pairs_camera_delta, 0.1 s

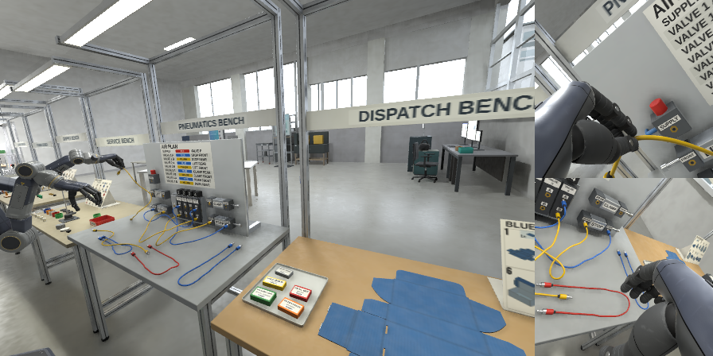R -799 120 994, 26 93 26, 90 -32 28, 70, tips 15 4 125, 21 90 126, 4 90 125, -12 90 121, -28 91 108. L -964 -74 1473, 37 65 67, -38 76 -53, 0, tips 17 -40 126, 22 -55 127, 4 -54 123, -13 -49 122, -27 -51 109. Base. Camera 1416, -6 -98 -19

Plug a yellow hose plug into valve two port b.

R: position x=+0 y=+0 z=+0 grip=+1 thumb thumb_x=+0 thumb_y=+0 thumb_z=+0 index index_x=+0 index_y=+0 index_z=+0 ring ring_x=+0 ring_y=-1 ring_z=+0 little little_x=+0 little_y=+0 little_z=+0 | L: position x=+2 y=+38 z=-7 rotation rx=-1.5 ry=-0.1 rz=+0.9 thumb thumb_x=+2 thumb_y=-31 thumb_z=-14 index index_x=-2 index_y=+17 index_z=-7 middle middle_x=+0 middle_y=+3 middle_z=-1 | base forward=+0 left=+0 turn_left=+0.0
